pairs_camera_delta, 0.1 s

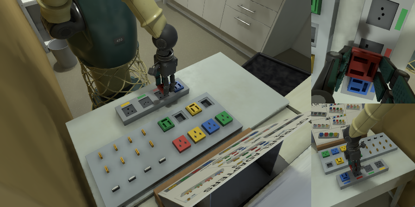R 40 -78 845, 4 63 77, -52 -65 56, 50. Camera 705, -4 -63 -77

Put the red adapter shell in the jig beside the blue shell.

position x=-14 y=+5 z=+12 rotation rx=+0.1 ry=-0.4 rz=+0.3 grip=-10
